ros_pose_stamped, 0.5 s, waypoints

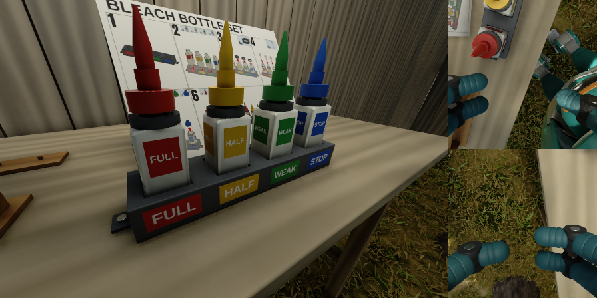R 359 -320 174, 1 1 -100, 94 34 1, 20, tips 0 -19 129, 12 18 131, -12 18 131. L 283 37 251, -1 0 -100, -72 -69 0, 60, tips 0 39 137, 12 -38 139, -12 -38 138. Base. Head 0 25. Camera 188 0 147, 91 0 -42, 0 -100 0
right_pose: {position: {x: 0.3589, y: -0.3195, z: 0.1742}, orientation: {x: -0.574, y: -0.819, z: -0.005, w: 0.000}}
right_gripper: {position: 0.0202}
right_thumb: {thumb_x: 0.0000, thumb_y: -0.0193, thumb_z: 0.1295}
right_index: {index_x: 0.0115, index_y: 0.0179, index_z: 0.1309}
right_middle: {middle_x: -0.0115, middle_y: 0.0182, middle_z: 0.1308}
left_pose: {position: {x: 0.2826, y: 0.0368, z: 0.2506}, orientation: {x: 0.919, y: -0.394, z: -0.003, w: 0.001}}
left_gripper: {position: 0.0597}
left_thumb: {thumb_x: 0.0000, thumb_y: 0.0390, thumb_z: 0.1371}
left_index: {index_x: 0.0115, index_y: -0.0378, index_z: 0.1385}
left_middle: {middle_x: -0.0115, middle_y: -0.0379, middle_z: 0.1384}
base: {forward: 0.0000, left: 0.0000, turn_left: 0.000}
head: {pan: -0.001, tilt: 0.428}

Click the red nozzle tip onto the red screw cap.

right_pose: {position: {x: 0.3592, y: -0.3194, z: 0.1742}, orientation: {x: -0.574, y: -0.819, z: -0.005, w: 0.000}}
right_thumb: {thumb_x: 0.0000, thumb_y: -0.0192, thumb_z: 0.1295}
right_index: {index_x: 0.0115, index_y: 0.0180, index_z: 0.1308}
right_middle: {middle_x: -0.0115, middle_y: 0.0183, middle_z: 0.1307}
left_pose: {position: {x: 0.2777, y: 0.0344, z: 0.2533}, orientation: {x: 0.919, y: -0.394, z: -0.005, w: 0.005}}
left_gripper: {position: 0.0603}
left_thumb: {thumb_x: 0.0000, thumb_y: 0.0395, thumb_z: 0.1372}
left_index: {index_x: 0.0115, index_y: -0.0377, index_z: 0.1387}
left_middle: {middle_x: -0.0115, middle_y: -0.0378, middle_z: 0.1385}
